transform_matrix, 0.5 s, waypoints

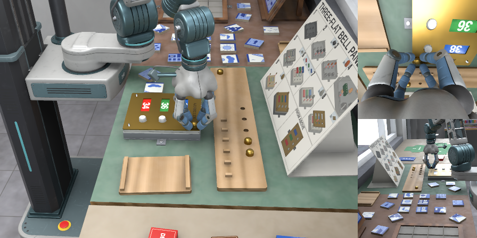R 415 -308 57, 0 0 -100, 67 74 0, 24, tips 0 -21 158, 21 0 157, 0 21 158, -21 0 157. Base. Camera 457 -1209 725, -7 80 -59, 100 7 -3
matrix: -0.744 0.668 -0.001 0.415 0.668 0.744 0.003 -0.308 0.002 0.001 -1.000 0.057; gripper: 0.024; thumb: 0.000 -0.021 0.158; index: 0.021 0.000 0.157; middle: 0.000 0.021 0.158; ring: -0.021 0.000 0.157
base: 0.000 0.000 0.000

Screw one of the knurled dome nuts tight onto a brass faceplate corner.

matrix: -0.945 -0.328 0.001 0.415 -0.328 0.945 0.005 -0.308 -0.003 0.005 -1.000 0.055; gripper: 0.023; thumb: 0.000 -0.021 0.157
